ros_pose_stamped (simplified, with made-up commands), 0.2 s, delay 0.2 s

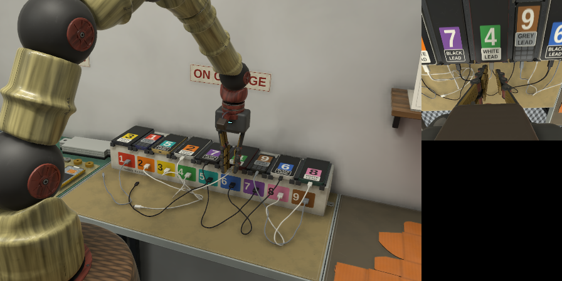R 630 -235 125, 3 -1 -100, -14 -99 0, 19. Base. Camera -448 -409 682, 89 20 -40, 23 -97 3
pose: {position: {x: 0.6297, y: -0.2348, z: 0.1253}, orientation: {x: 0.997, y: -0.071, z: 0.014, w: 0.002}}
gripper: {position: 0.0187}
base: {forward: 0.0000, left: 0.0000, turn_left: 0.000}

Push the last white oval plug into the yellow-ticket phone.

pose: {position: {x: 0.5954, y: -0.1955, z: 0.1382}, orientation: {x: 0.999, y: 0.045, z: 0.014, w: -0.001}}
base: {forward: -0.0001, left: 0.0000, turn_left: 0.000}
